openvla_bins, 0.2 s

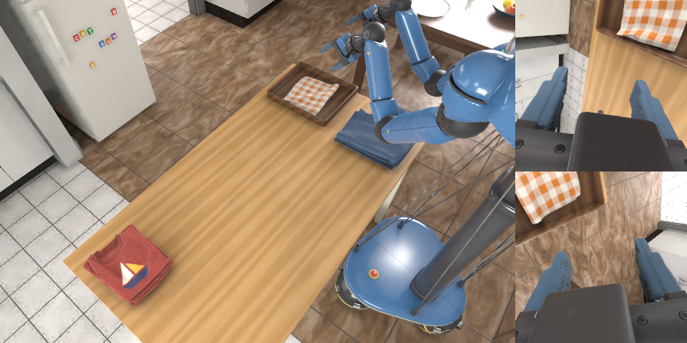R 393 -567 1509, -50 12 86, -59 -77 -24, 70. L 271 -428 1420, -50 11 86, 59 77 25, 70. Base. Camera 1213, -2 -60 -80

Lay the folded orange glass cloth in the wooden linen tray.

done
